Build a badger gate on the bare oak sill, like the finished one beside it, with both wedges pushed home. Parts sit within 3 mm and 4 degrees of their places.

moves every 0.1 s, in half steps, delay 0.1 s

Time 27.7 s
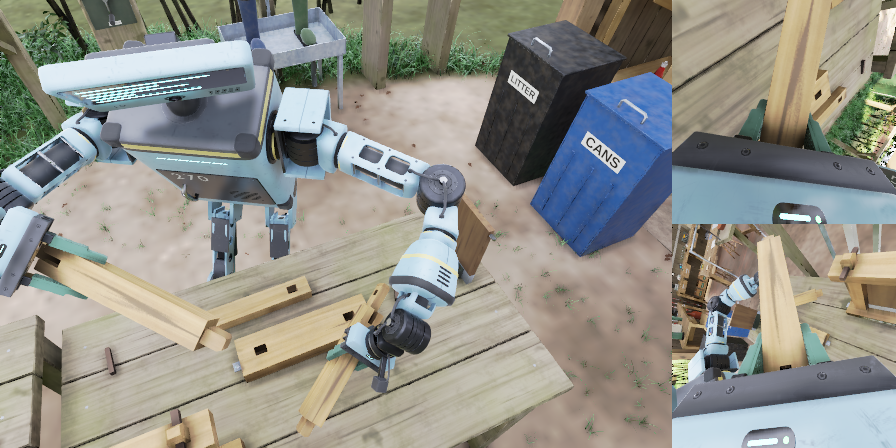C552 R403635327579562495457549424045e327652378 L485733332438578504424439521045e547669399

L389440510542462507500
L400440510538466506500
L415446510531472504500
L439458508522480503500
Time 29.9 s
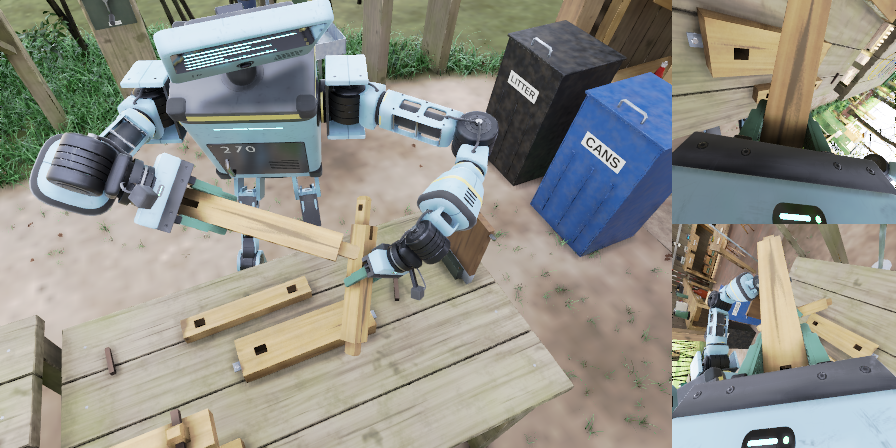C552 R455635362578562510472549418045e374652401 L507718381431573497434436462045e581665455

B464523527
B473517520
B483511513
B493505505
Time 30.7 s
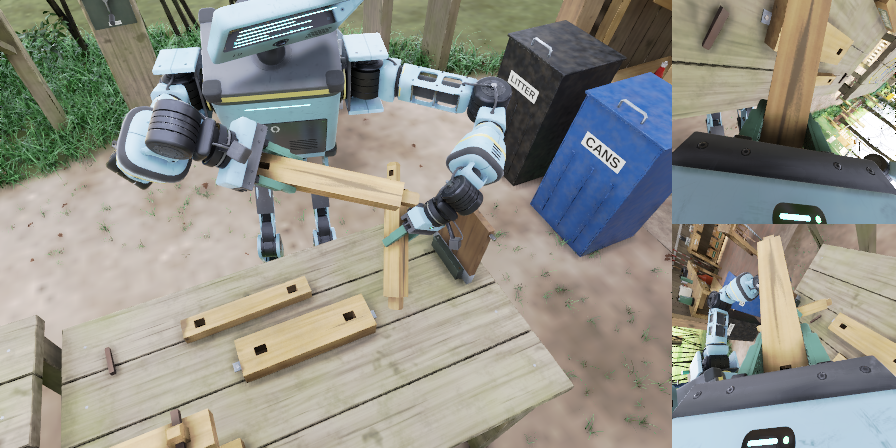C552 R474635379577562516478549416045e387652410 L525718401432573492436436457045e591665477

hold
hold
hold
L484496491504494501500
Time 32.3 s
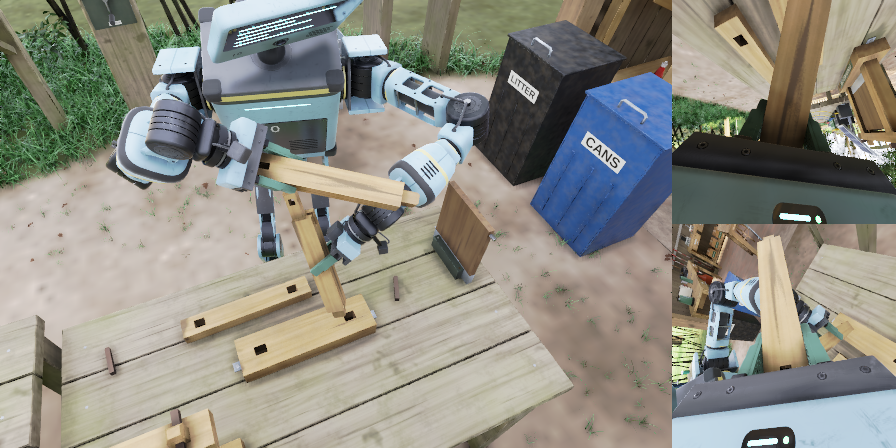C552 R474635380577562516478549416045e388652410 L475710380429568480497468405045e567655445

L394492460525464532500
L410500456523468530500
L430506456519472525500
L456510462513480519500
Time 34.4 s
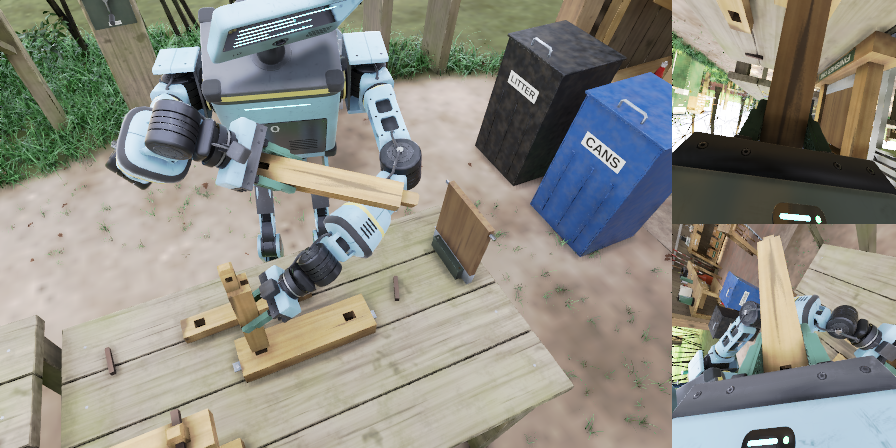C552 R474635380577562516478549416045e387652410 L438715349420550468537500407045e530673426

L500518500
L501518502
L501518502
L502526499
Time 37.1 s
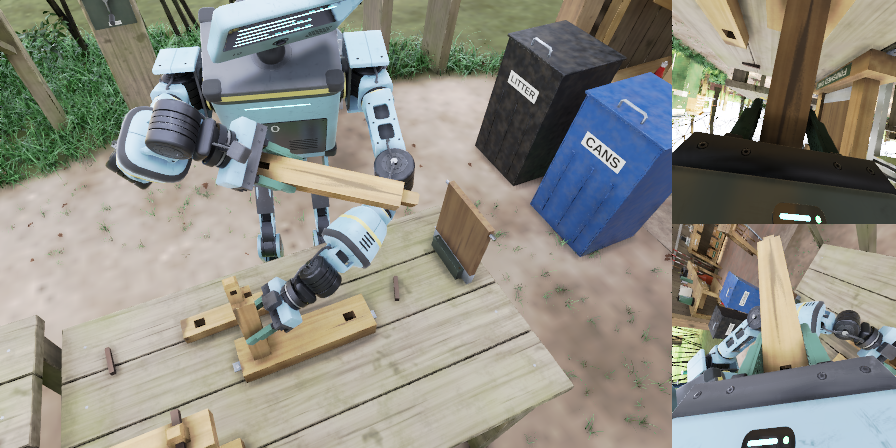C552 R474635380577562516478549416045e387652410 L438725348419550468537500407061e527681427

L503498503500500500510
L517490507
L534480512
L553468520
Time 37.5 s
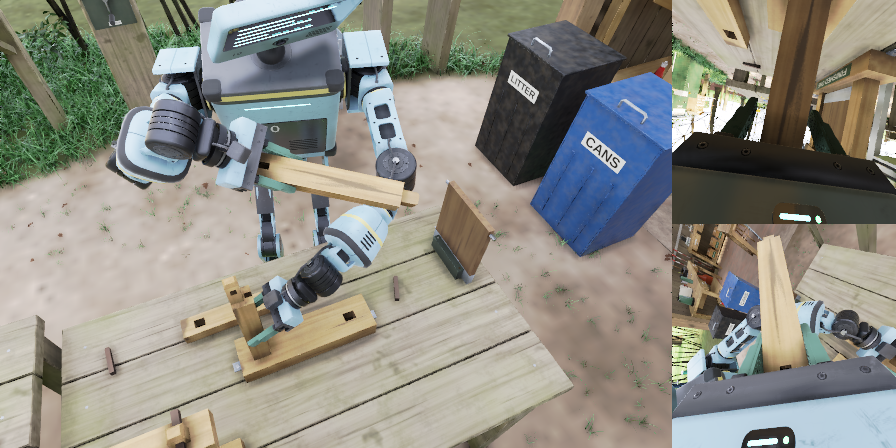C552 R474635380577562516478549416045e387652410 L440724349420550468537500407071e531679428

L568460528499502498500
L583454534494508494500
L591454539490516489500
L604460546485524480500
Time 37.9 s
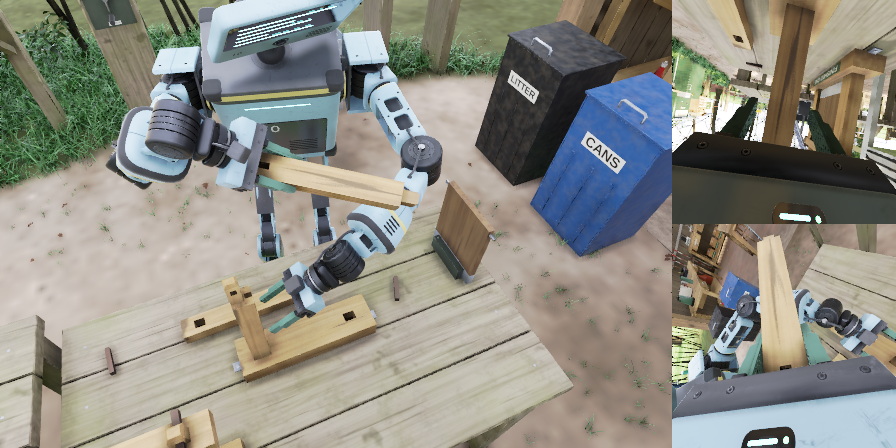C552 R474635380577562516478549416045e387652410 L453717354420551468535497406071e545673431

R498498501 L613468549481530475500
L618474549478534472500
L618478549478536472500
L620478551478536472500
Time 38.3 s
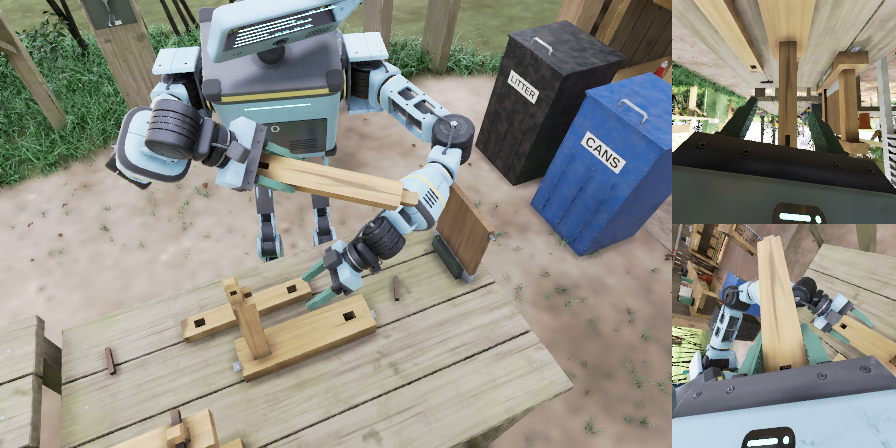C552 R474635380577562516478549416045e387652410 L480709366425562477511477403071e566663443

R500498500501502497500 L620480551480534471500
R503504497507506502500 L622480550479534469500
R505512496515514506500 L622482550477536470500
R509522495524524509500 L622484550477538470500
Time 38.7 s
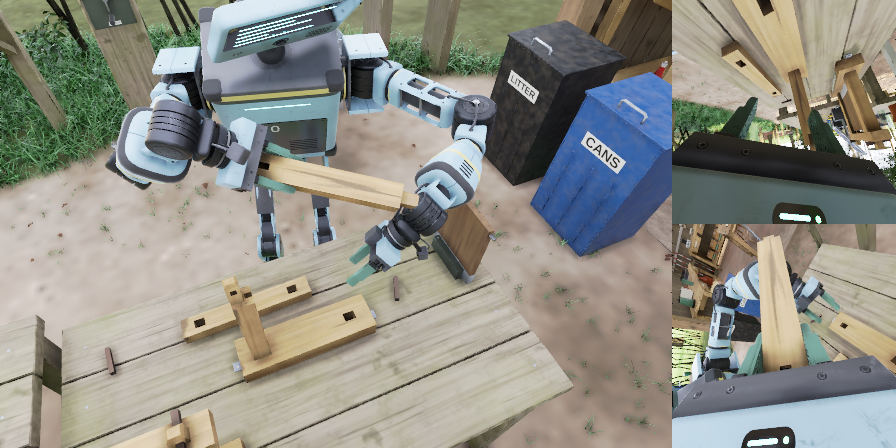C552 R474636379576563516474552418045e388652410 L505705376435574483481463409071e578659456

R509528495532532513500 L622482550477538470500
R509532495537536515500 L621480548477538470500
R511534496539540516500 L623480547477538468500e537486566
R512536498539540516500 L624480549477536468500e532486565
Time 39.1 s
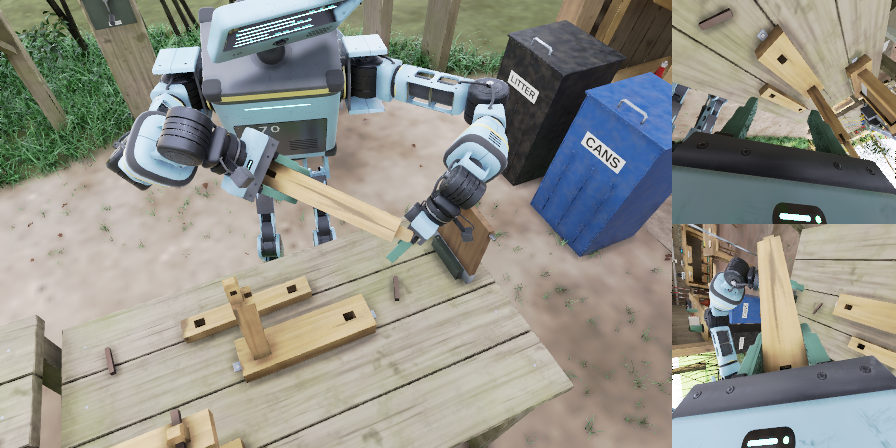C552 R476642378573567513453563438045e388653410 L528701386446583485453456424071e585657466

R510538499539540515500 L622476550477536470500e531494568
R508540499539540515500 L620474549479536469500e525498568
R508546499541542516500 L617476547479536469500e522502565
R509542501539542515500 L609474542480532473500
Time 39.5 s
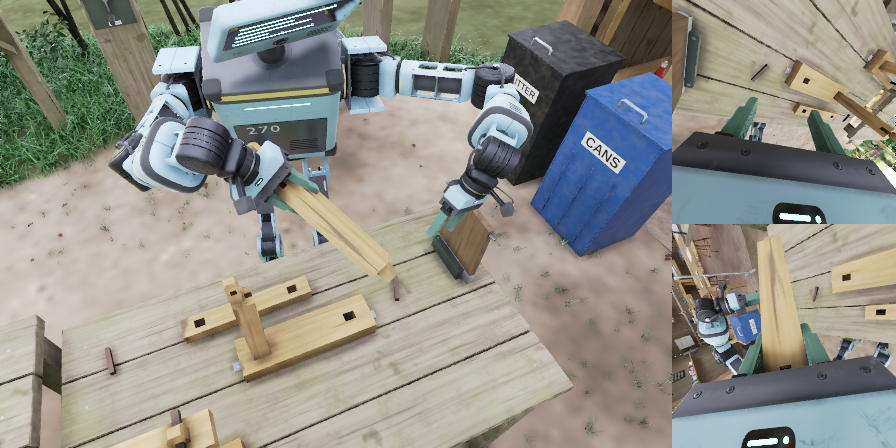C552 R478652378567573511429568481045e389654410 L557696398465592482423460451071e593656485

R508548504539542515500 L595480538484526478500
R508552506539542515500 L569484530491518484500
R508554506539542515500 L544488519495510491500
R508560506539542515500 L520494508496504495500
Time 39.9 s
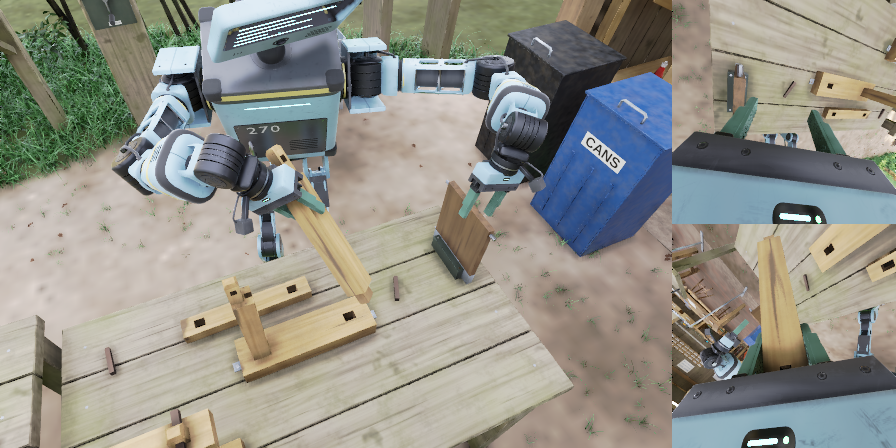C552 R480663378562578513422558524045e389658409 L575691405474594477410468469071e595657493

R509562508539544515500
R511564509537544515500 L499500498500500500500
R511568509537544515500
R513570508537544515500
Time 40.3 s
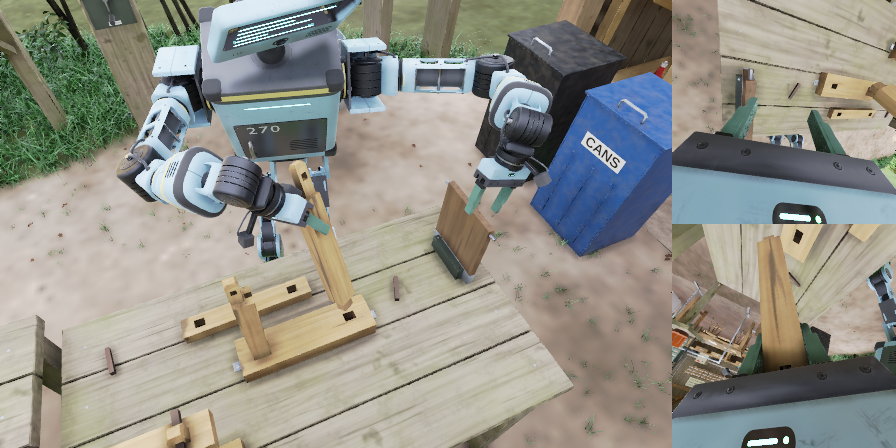C552 R482675380558580515429540558045e390661409 L577691405475594476410469470071e595657494

R515570508536544513500
R516562505534542512500
R516552503529536511500
R515532499520526508500
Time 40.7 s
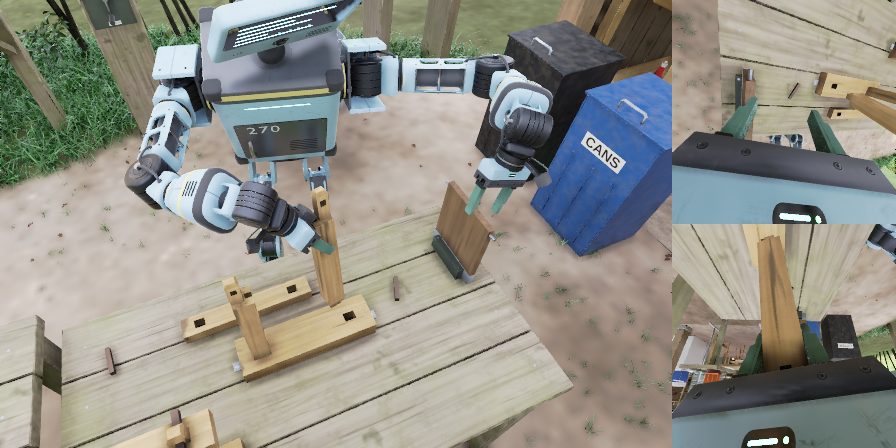C552 R485691381555582519450514586045e392668409 L577691405475594477410469470071e595657493

R512516498513518506500
R506504498
hold
hold
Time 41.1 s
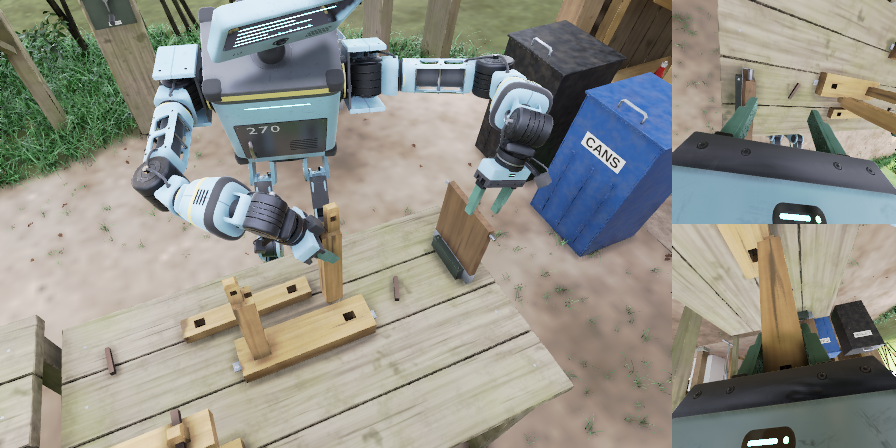C552 R488696381553582520463502593045e395669409 L577691405475594477410469470071e595657493

R500496500502500499500
hold
R510500492500500500500
R525504481
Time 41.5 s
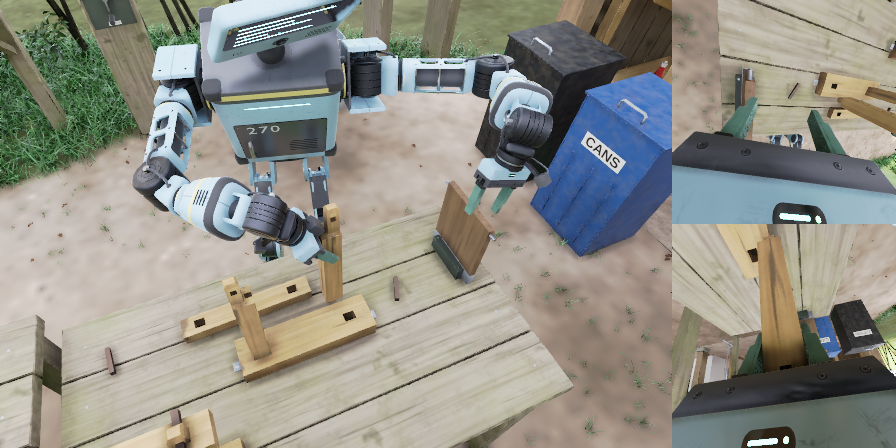C552 R488696381553582520463501593045e395669409 L577691405475594477410469470071e595657493

R540506470501500502500
R551508462
R544514468
R529518480
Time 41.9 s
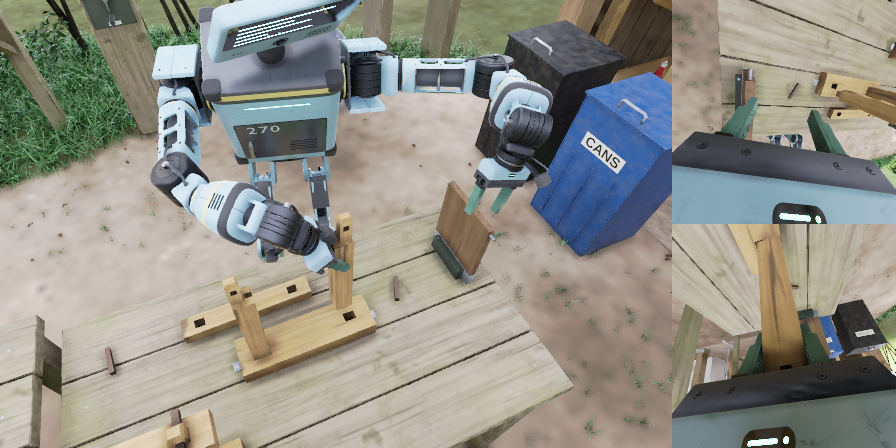C552 R497698374552583521463500593045e412666412 L577691405475594477410469470071e595657493

R513520489500502500500
R504520494
R499522498
R500520500
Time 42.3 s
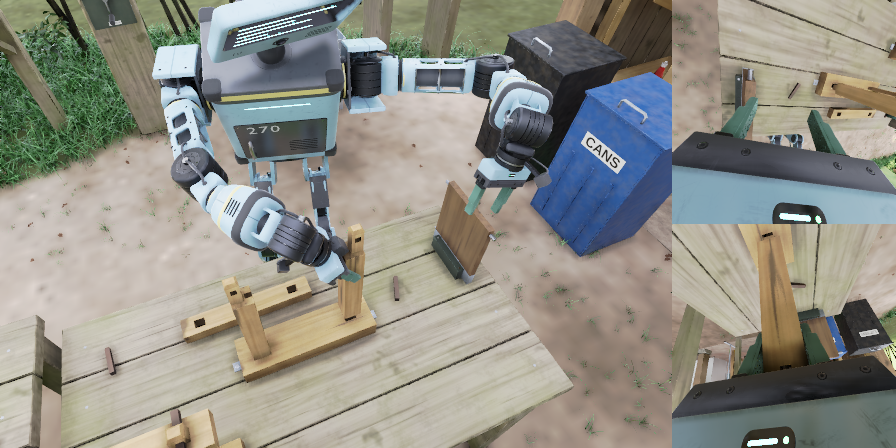C552 R500702372552583520463500593045e415667413 L577691405475594477410469470071e595657493

R498524501
R498530501
R498530501
R500522500
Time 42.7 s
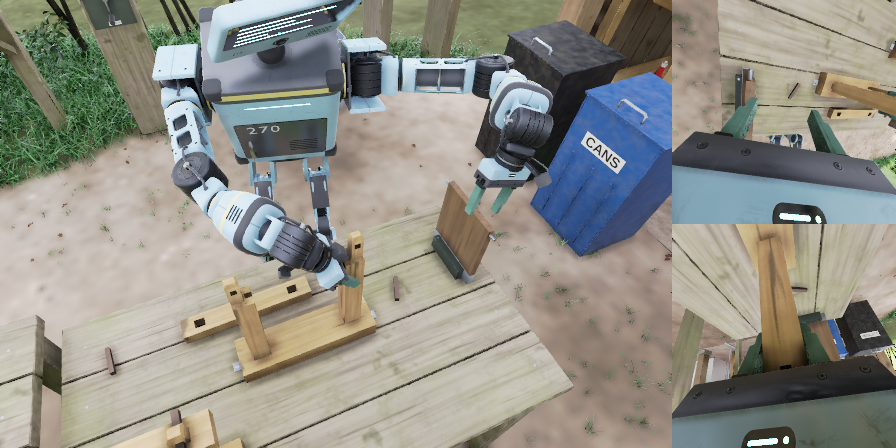C552 R500708372552583520463501593045e415671413 L577691405475594477410469470071e595657493

R500512500
hold
hold
R500504500
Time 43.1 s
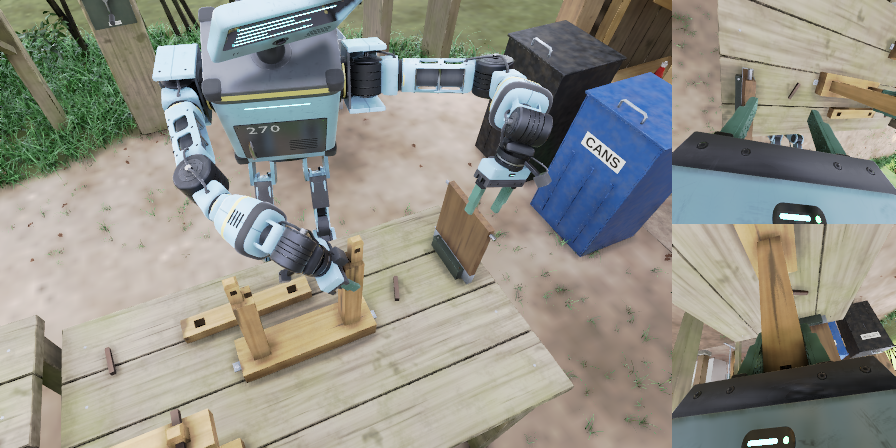C552 R500711372552583520463501593045e415672414 L577691405475594476410469470071e595657493

R500498500 L500500500
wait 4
R500500500500500500516
hold
hold
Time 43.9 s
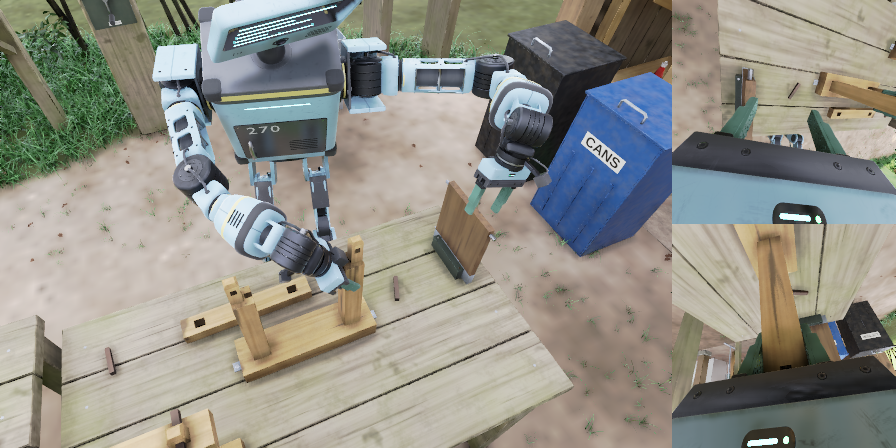C552 R500711372552583520463500593049e415672414 L577691405475594477410469470071e595657494

hold
R495494497500500500510 L509502497499502498485
R485478494 L527504491499508496500
R473458490 L551508483497514491500
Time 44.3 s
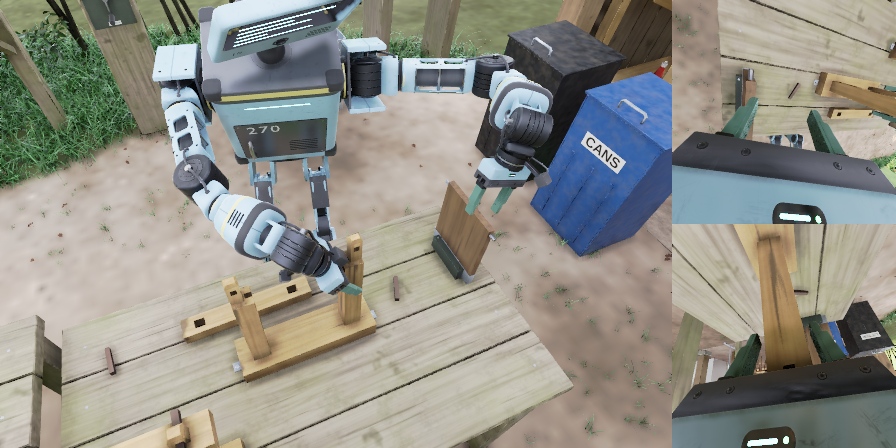C552 R499710371552583520463500593071e415672414 L577691405476594476410469471062e595657493

R461442484 L580514473493522485500
R451428480496496501500 L603520468487530481500
R444416477488486502500 L617524465481534475500
R437412477480472503500 L618528469478534472500
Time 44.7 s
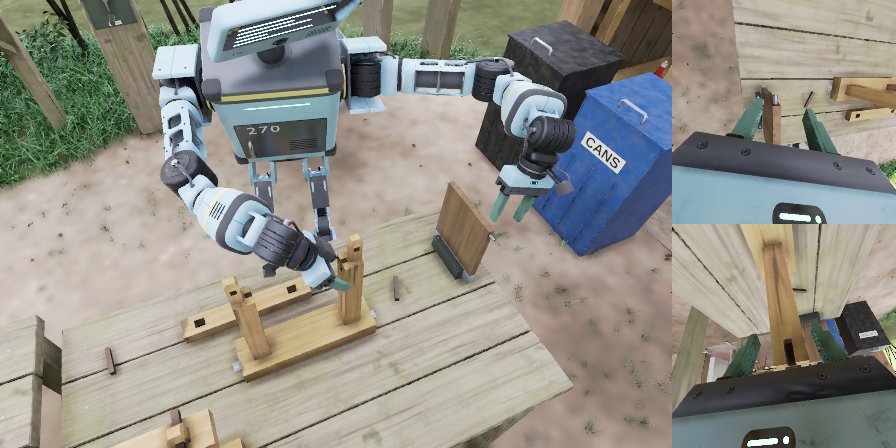C552 R491699368552583520463501593071e409666412 L593694400481595475404477487056e594657489

R435414477470462506500 L610528476474530473500
R438424479464456506500 L593524482475524477500
R443434481462452506500 L566518490482514483500
R449446485462452506500 L540512493488508489500
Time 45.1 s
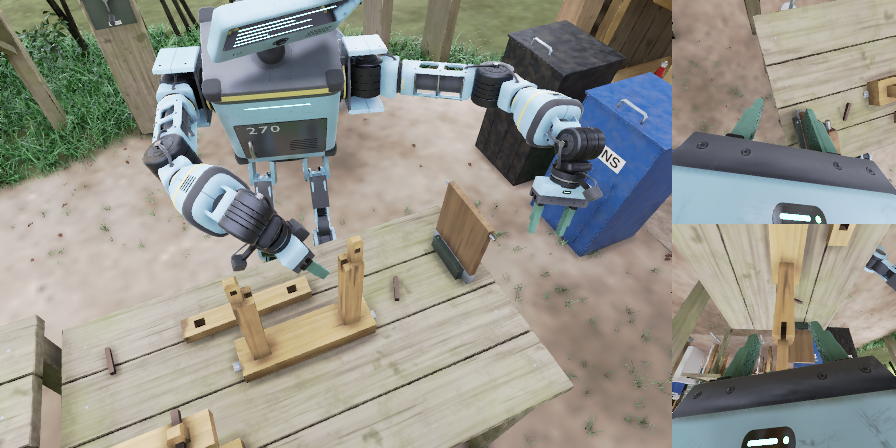C552 R478680364545588515440517578071e405654411 L616700395491592462401495511056e594660487

R452456489462452506500
R457466491462452506500 L504500499
R460474494461452504500
R466484499463452504500
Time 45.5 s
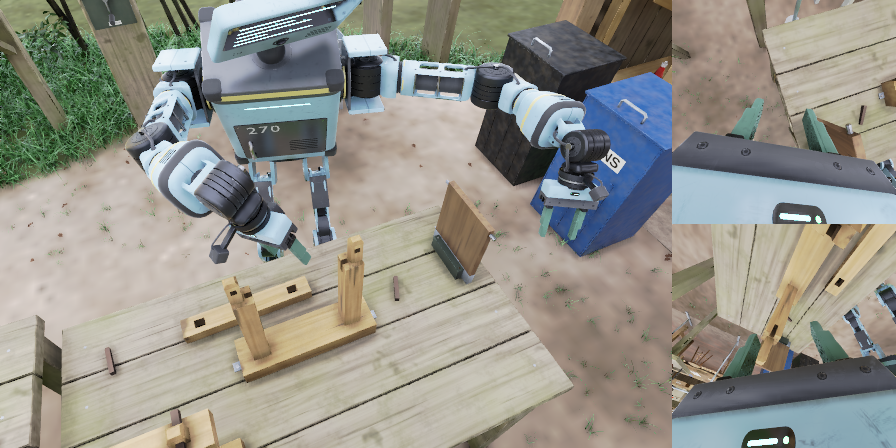C552 R467669361536593502414532540071e395647411 L621701394494590458401500515056e594661488

R469494502463452504500
R474502504463450502500
R477512508465450501500
R478518511465452501500
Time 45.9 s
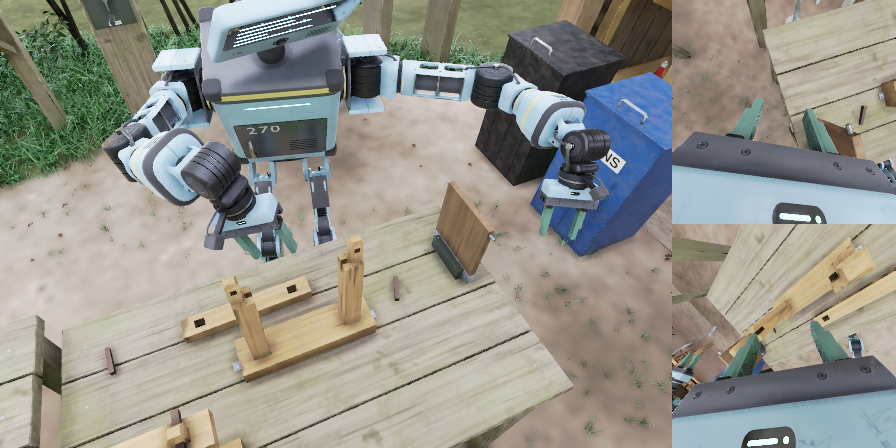C552 R461668361535593490407535502071e386648411 L621701394494590458401500514056e594661488

R482526515465450501500
R484534520466450501500
R485542524468450500500
R486548528470448499500
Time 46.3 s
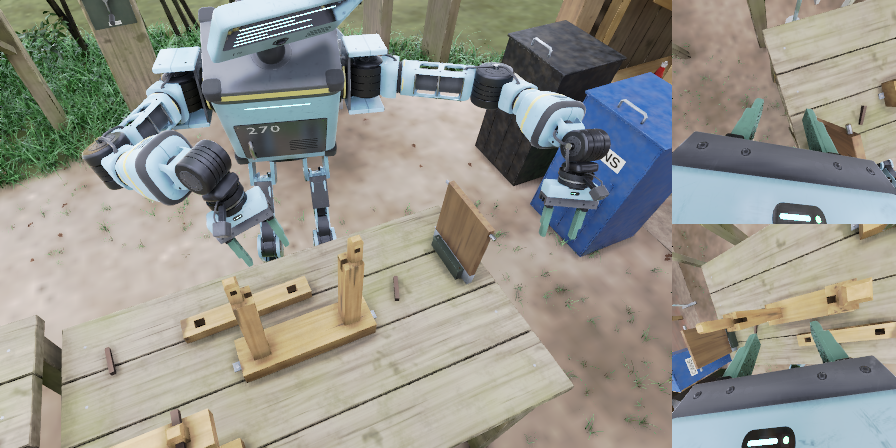C552 R457674364539590480413529459071e373654411 L621701394494590458401500514056e594661488

R489556531470446497500
R489564535472446497500
R487572538472446497500
R487578542473446496500
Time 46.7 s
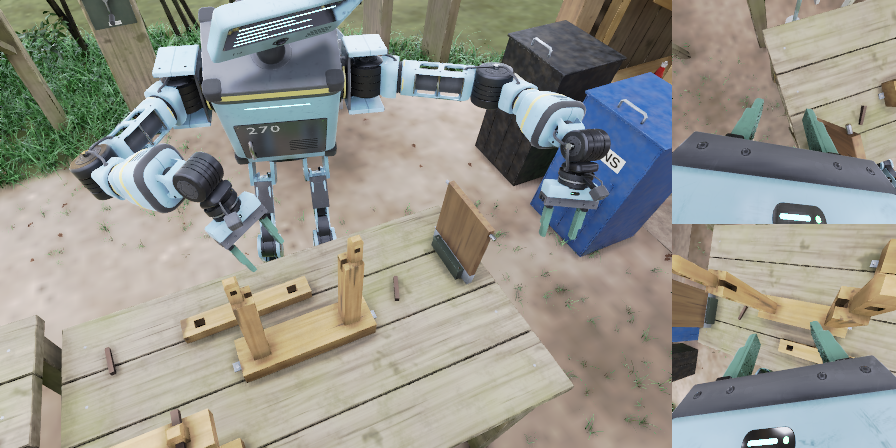C552 R454687372550584478441514420071e358668415 L621701394494590458401500514056e594661488

R485584549478444497500
R482590554482442496500
R477596558484442495500
R472598562485440494500e456550538
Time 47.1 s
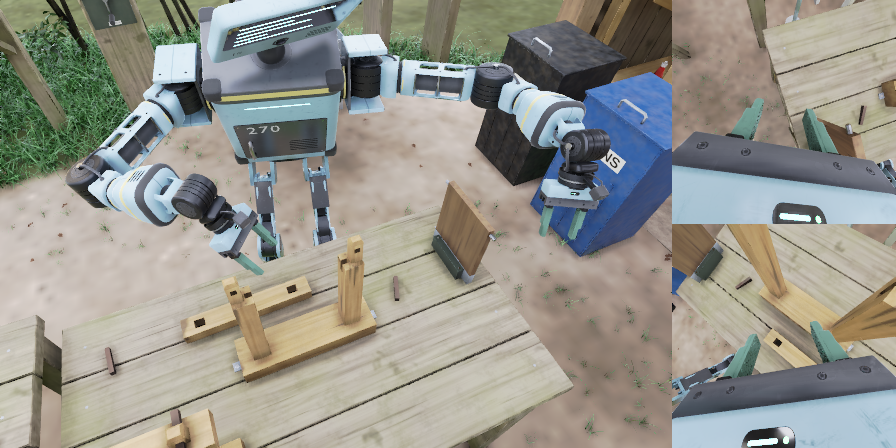C552 R451704381558580486474502403071e350678419 L621701394494590458401500514056e594661488

R465600566490440495500
R455600568492440496500
R444598571497438499500
R433592571502438499500
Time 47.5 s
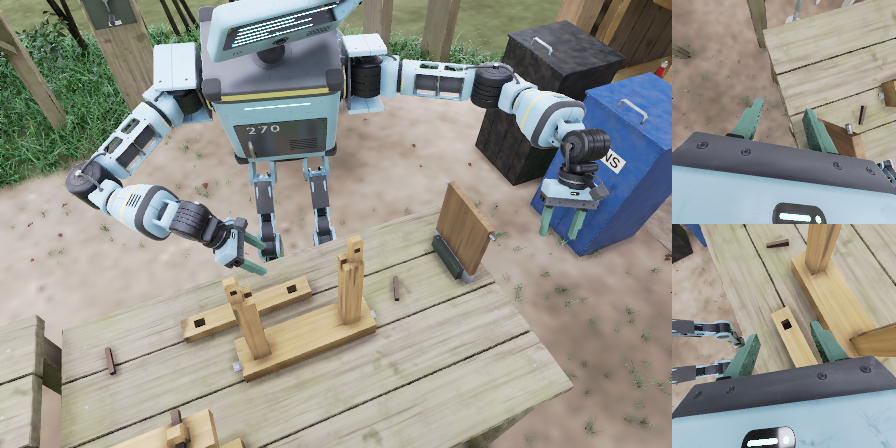C552 R442728396562578510523493403071e340691430 L621701394494590458401500514056e594660488

R424584570506438498500
R413574569508438499500
R404562566509438501500
R396550560511438503500
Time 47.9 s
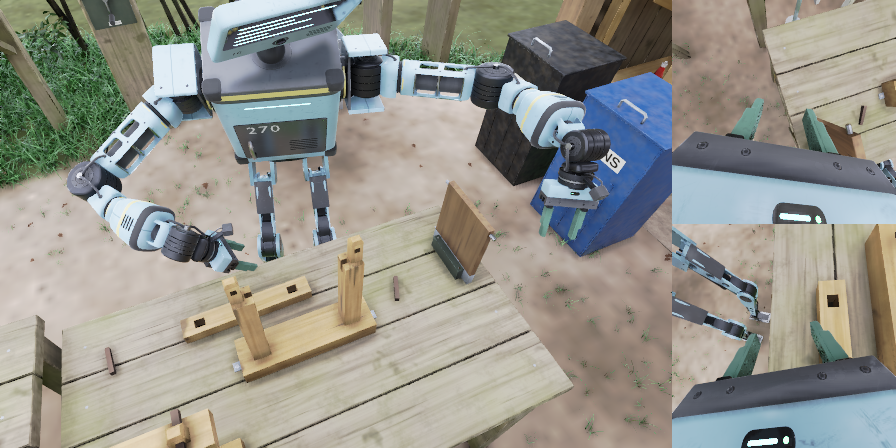C552 R427744410553577536559497420071e336695435 L621701394494590458401500514056e594660488

R390538556511438503500
R384530551509438501500e481490513
R380522546506438500500e479484513 Le501494502
R381516542506440498500
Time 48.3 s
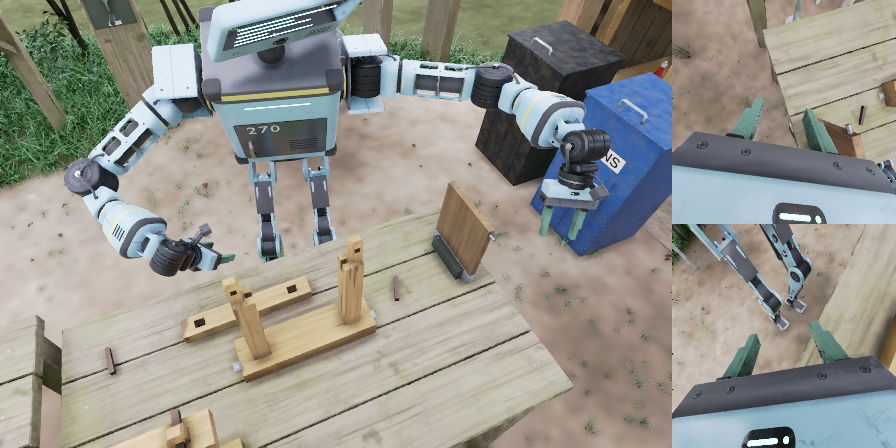C552 R404753422530573561589503454071e332695439 L621701394494590458401500514056e594661488

R389510535503444497500
R410508526501454497500
R436504517499466496500
R461502509499480498500
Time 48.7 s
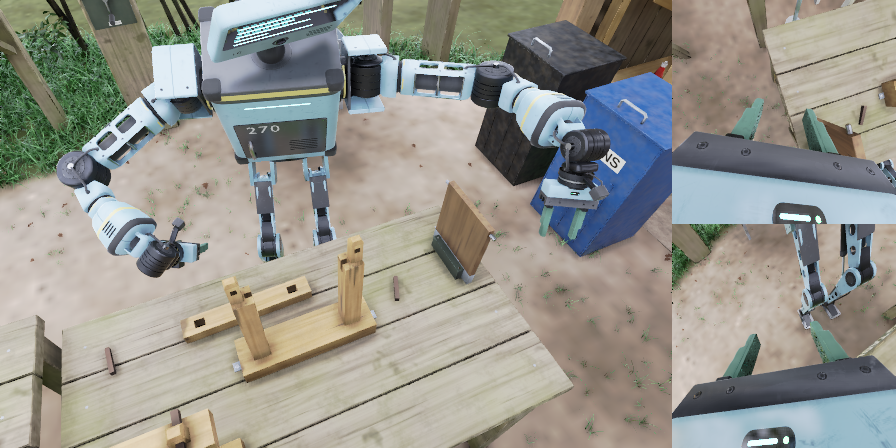C552 R381756430505571571600502491071e327692443 L621701394494590458401501514056e594660488

R484500503498490501500
hold
R500500500500500500500
hold
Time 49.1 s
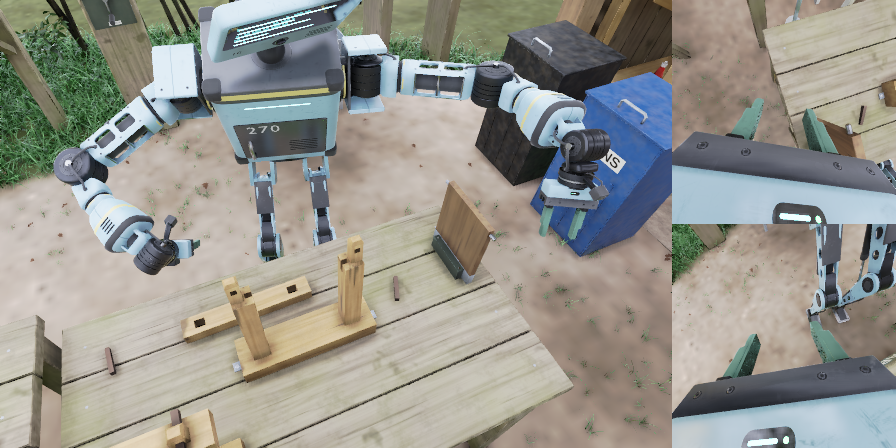C552 R376756431499571570600501501071e325691444 L621701394494590458401500514056e594660488

hold
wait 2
L500502500
hold
hold
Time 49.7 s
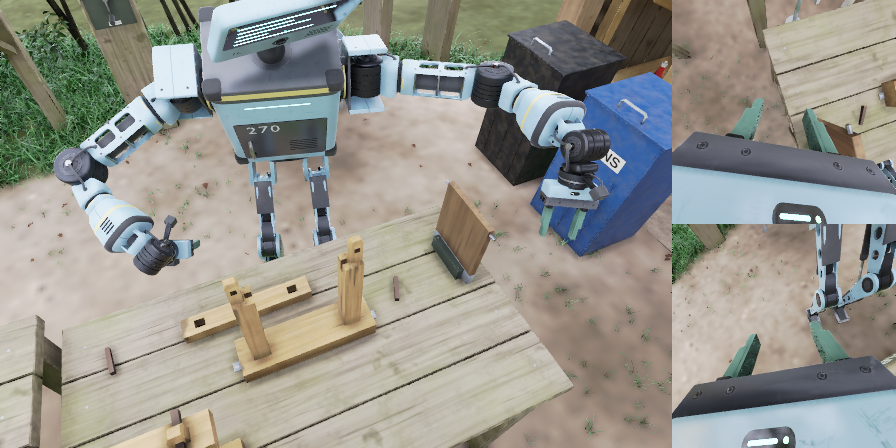C552 R376756431499571570600501501071e325691444 L621701394494590458401500514056e594660488

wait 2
B501497502
B502494504
R499502498 B503490507
B504487509
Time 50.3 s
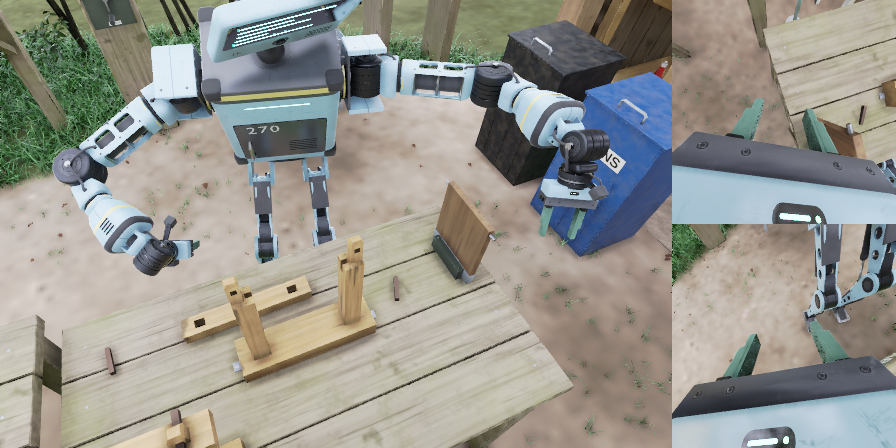C552 R376756430499571570600501501071e325691443 L621701394494590458401500514056e593660488

L497500499 B506484511
B507481513
B508479515
B509476517
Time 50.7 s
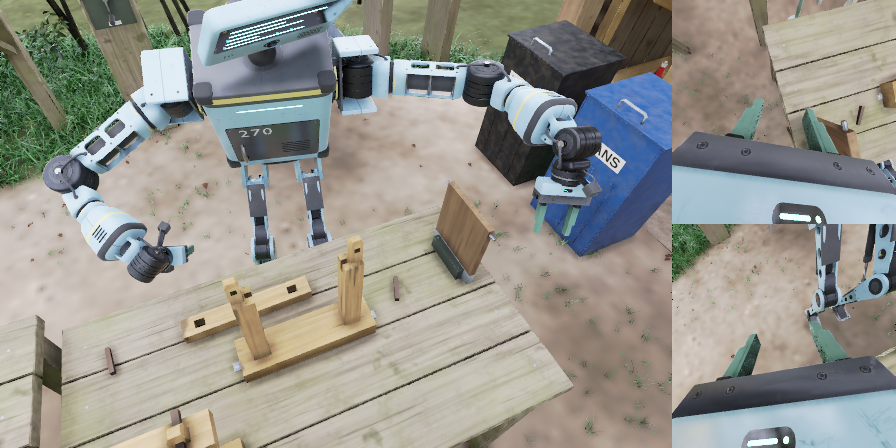C552 R371756424496571570600501505071e320691433 L618701397496590457401500510056e586660490

B510473519
B510470520
B511468522
B512467523
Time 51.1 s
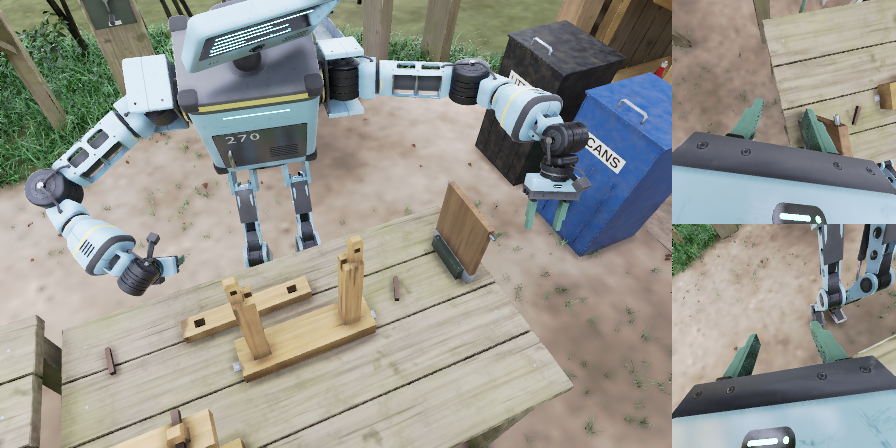C552 R366756415493571570599501510071e315691424 L614701400498590457400500505056e578660492

B513465525
B514464526
B514463526
B514462526
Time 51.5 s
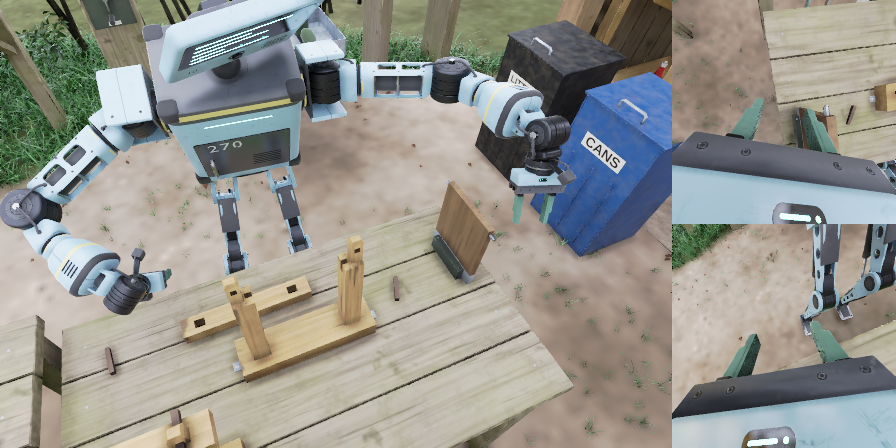C552 R359756400487571569598501518071e306691402 L607701406502590457400500497056e562660494

B514461527
B514460528
B515460528
B515461528
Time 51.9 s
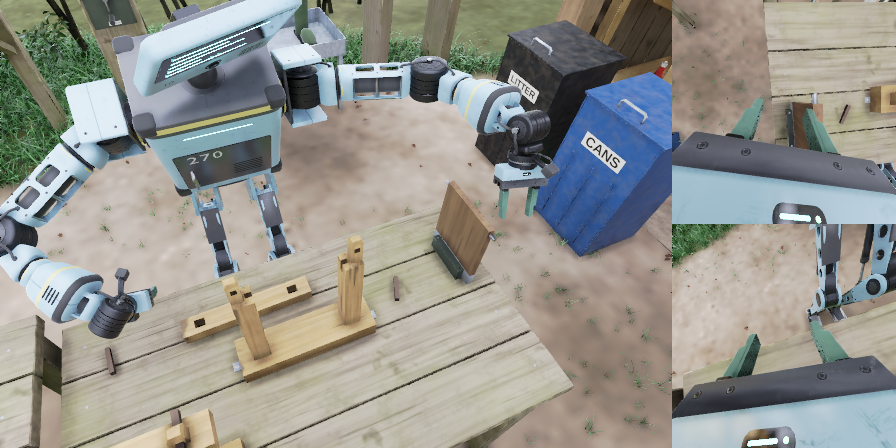C552 R354756387482571568597501525071e301691387 L600701410505590457401500490056e551660495

B514462527
B514463526
B513463526
B513464525
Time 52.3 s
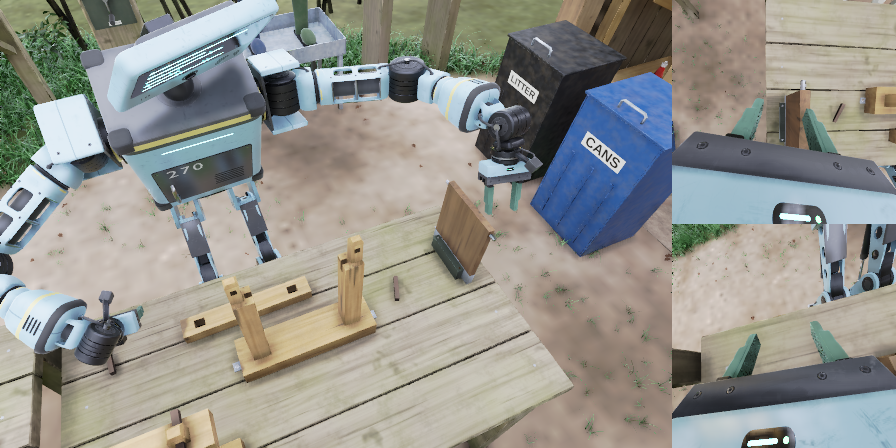C552 R349756371476571566594501533071e297691367 L593701414508590458402500482056e537660495

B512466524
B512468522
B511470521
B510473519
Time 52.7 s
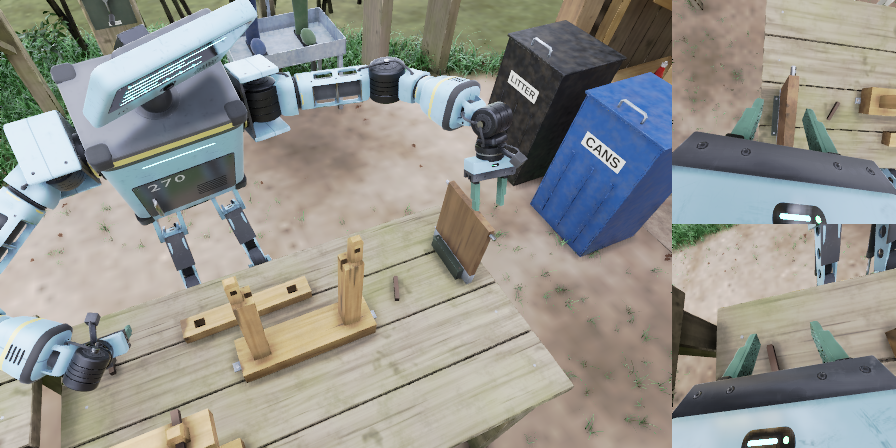C552 R345756355471571564591501540071e293691345 L585701418512590459403501474056e522660494

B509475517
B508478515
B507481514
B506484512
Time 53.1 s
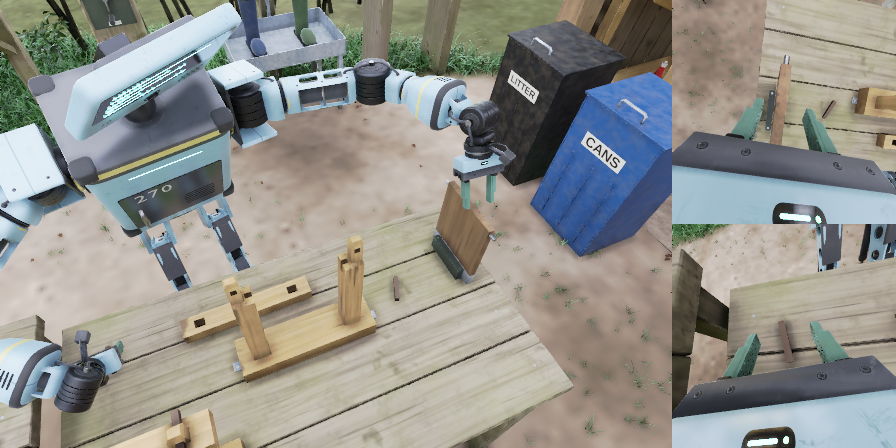C552 R344756345468571563589500545071e293691333 L580701420514590459405501469056e514660492

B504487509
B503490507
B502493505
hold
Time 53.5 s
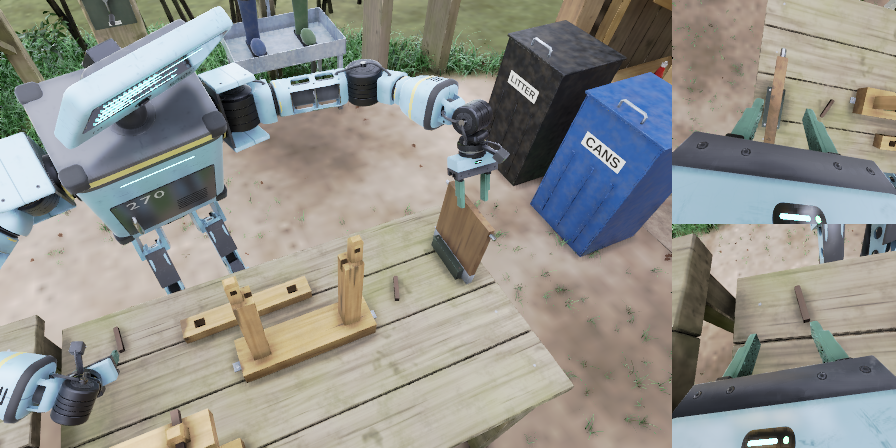C552 R343756340467571562588500547071e292691329 L578701421515590460406501467056e510660492

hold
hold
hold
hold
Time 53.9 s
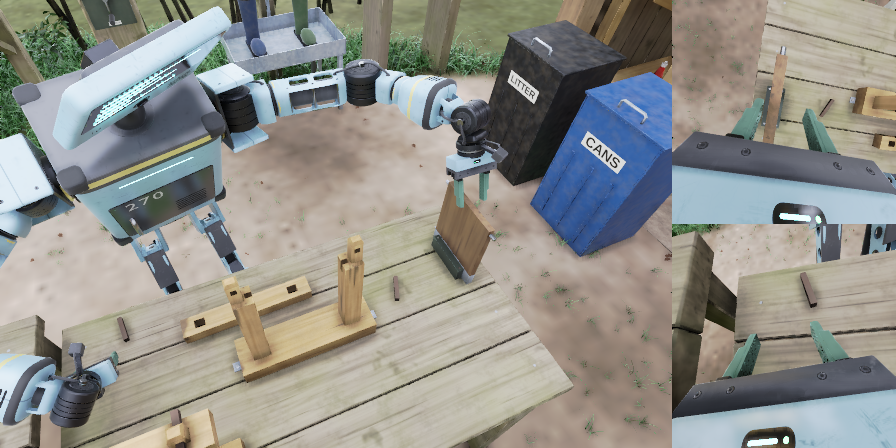C552 R343756340466571562588501547071e292691328 L577701421515590460406500466056e510660492

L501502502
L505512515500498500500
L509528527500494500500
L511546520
